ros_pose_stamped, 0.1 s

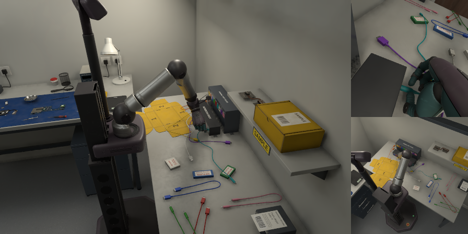R 529 131 875, 28 -2 -96, -8 -100 0, 5, tips 13 33 106, 18 59 108, 7 46 62, -10 43 56, -22 42 51. Base. Camera 151 -1165 1819, 13 84 -53, 98 -17 -4
pose: {position: {x: 0.5285, y: 0.1311, z: 0.8748}, orientation: {x: 0.989, y: -0.037, z: 0.140, w: 0.007}}
gripper: {position: 0.0049}
thumb: {thumb_x: 0.0132, thumb_y: 0.0326, thumb_z: 0.1057}
index: {index_x: 0.0181, index_y: 0.0594, index_z: 0.1082}
middle: {middle_x: 0.0065, middle_y: 0.0456, middle_z: 0.0622}
ring: {ring_x: -0.0100, ring_y: 0.0429, ring_z: 0.0555}
little: {little_x: -0.0219, little_y: 0.0422, little_z: 0.0509}
base: {forward: 0.0000, left: 0.0000, turn_left: 0.000}

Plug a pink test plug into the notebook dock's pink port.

pose: {position: {x: 0.5112, y: 0.1311, z: 0.8953}, orientation: {x: 0.989, y: -0.024, z: 0.149, w: 0.005}}
gripper: {position: 0.0039}
thumb: {thumb_x: 0.0157, thumb_y: 0.0336, thumb_z: 0.1062}
index: {index_x: 0.0180, index_y: 0.0599, index_z: 0.1081}
middle: {middle_x: 0.0065, middle_y: 0.0441, middle_z: 0.0682}
ring: {ring_x: -0.0100, ring_y: 0.0414, ring_z: 0.0595}
little: {little_x: -0.0214, little_y: 0.0412, little_z: 0.0549}
